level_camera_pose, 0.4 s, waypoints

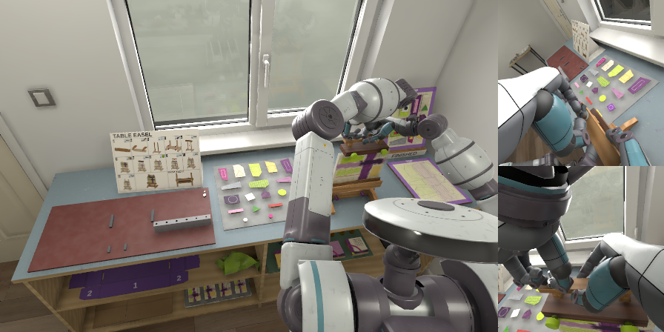R 508 743 1028, -71 70 -2, -10 -7 99, 9, tips 23 37 153, 25 76 154, 9 56 79. L 447 736 1004, 0 100 -1, 100 0 0, 4, tips 24 -41 134, 26 -76 136, 9 -54 93. Base. Camera 1112, 1 67 75, 100 -2 0
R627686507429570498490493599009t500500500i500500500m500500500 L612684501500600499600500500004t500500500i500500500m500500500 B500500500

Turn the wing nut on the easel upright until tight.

R627686507429570498491493599000t504532488i504471487 L611684501500600499588499453003t499499500i500501500
